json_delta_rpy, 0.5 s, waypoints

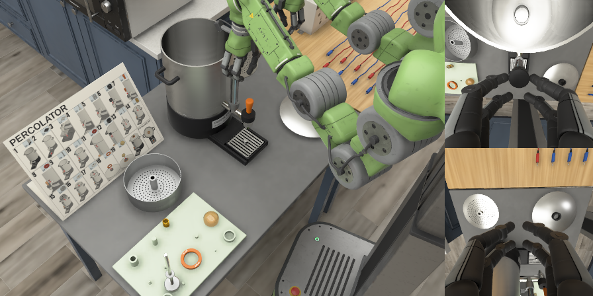R 494 -370 270, 0 0 -100, -97 26 0, 12, tips 19 -14 146, 18 14 147, -18 14 147, -18 -14 146. L 515 -63 329, 0 0 -100, -23 -97 0, 34, tips 18 25 147, 18 -25 147, -18 -18 146, -18 17 145. Base. Camera 137 813 1256, 26 -53 -81, -89 -45 1

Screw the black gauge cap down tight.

{"right": {"position": {"x": 0.0, "y": 0.1, "z": 0.2}, "rotation": {"roll": -0.1, "pitch": 0.0, "yaw": 0.0}, "thumb": {"thumb_x": 0.0, "thumb_y": -0.1, "thumb_z": 0.0}, "index": {"index_x": 0.0, "index_y": -0.1, "index_z": 0.0}, "middle": {"middle_x": 0.0, "middle_y": -0.2, "middle_z": -0.1}}, "left": {"position": {"x": 3.0, "y": 6.6, "z": 0.4}, "rotation": {"roll": 0.1, "pitch": 0.0, "yaw": -19.6}, "grip": 0.10, "thumb": {"thumb_x": 0.1, "thumb_y": -17.6, "thumb_z": -6.2}, "index": {"index_x": 0.0, "index_y": 24.8, "index_z": -9.0}, "middle": {"middle_x": 0.0, "middle_y": 22.2, "middle_z": -8.7}, "ring": {"ring_x": 0.0, "ring_y": -21.5, "ring_z": -8.6}}, "base": {"forward": 0.1, "left": 0.0, "turn_left": 0.0}}
